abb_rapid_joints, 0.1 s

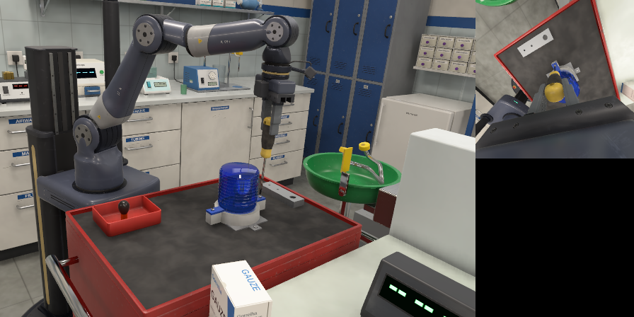R joints -11 40 39 1 102 -51, 595 106 1112, -2 1 -100, 89 -46 -2, 31. Torso joints 451. Camera 1087 -727 1358, -54 78 -33, 81 59 7
MoveAbsJ [-10.9,40.3,39.1,0.6,101.6,-51.4], vmax, fine, tool0;
g_MoveTo 30.8;
Set_torso [450.8];

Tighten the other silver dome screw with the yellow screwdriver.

MoveAbsJ [-11.0,39.8,39.8,0.6,101.2,-79.8], vmax, fine, tool0;
g_MoveTo 21.5;
